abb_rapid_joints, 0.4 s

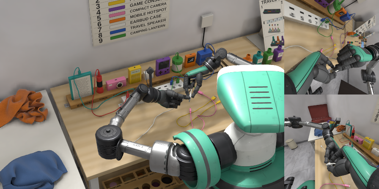R joints 76 43 -60 92 119 -69 -1, 475 -28 170, -55 41 -72, 56 82 4, 0, tips 15 37 124, 16 56 126, 6 44 69, -10 40 62, -21 40 56. L joints 89 47 -90 95 143 -51 54, 474 -12 158, -57 -82 -1, -56 38 73, 6, tips 15 -32 124, 16 -61 126, 7 -45 63, -10 -43 56, -22 -42 51. Torso joints 200. Base. Camera -596 688 1324, 67 -31 -67, -41 -91 1
T_ROB_R: MoveAbsJ [75.9,42.6,-60.0,92.4,118.5,-69.4,-1.5], vmax, fine, tool0;
T_ROB_R: g_MoveTo 0.0;
T_ROB_R: Set_thumb [15.1,36.7,124.1];
T_ROB_R: Set_index [16.0,55.9,125.5];
T_ROB_R: Set_middle [6.3,43.8,68.9];
T_ROB_R: Set_ring [-9.7,39.9,61.7];
T_ROB_R: Set_little [-20.9,39.8,55.9];
T_ROB_L: MoveAbsJ [89.4,47.2,-89.8,94.6,143.2,-51.0,53.7], vmax, fine, tool0;
T_ROB_L: g_MoveTo 5.9;
T_ROB_L: Set_thumb [14.7,-32.4,124.2];
T_ROB_L: Set_index [15.7,-61.2,126.0];
T_ROB_L: Set_middle [6.7,-45.4,62.6];
T_ROB_L: Set_ring [-9.9,-43.1,55.6];
T_ROB_L: Set_little [-22.0,-42.0,51.0];
Set_torso [199.6];
Set_base [0.0,0.0,0.0];

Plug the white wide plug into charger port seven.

T_ROB_R: MoveAbsJ [75.9,42.6,-60.0,92.3,118.5,-69.4,-1.5], vmax, fine, tool0;
T_ROB_R: Set_thumb [16.1,45.8,121.3];
T_ROB_R: Set_index [17.8,45.4,121.9];
T_ROB_R: Set_middle [6.4,43.9,64.6];
T_ROB_R: Set_ring [-9.7,40.8,57.5];
T_ROB_R: Set_little [-21.0,40.2,53.5];
T_ROB_L: MoveAbsJ [89.4,47.1,-89.8,94.5,143.2,-51.0,53.7], vmax, fine, tool0;
T_ROB_L: g_MoveTo 14.4;
T_ROB_L: Set_thumb [14.7,-26.8,124.2];
T_ROB_L: Set_index [15.7,-67.6,125.9];
T_ROB_L: Set_middle [6.7,-45.9,65.6];
T_ROB_L: Set_ring [-9.9,-42.1,57.1];
T_ROB_L: Set_little [-22.0,-41.5,53.0];
Set_base [-0.1,-0.2,0.0];
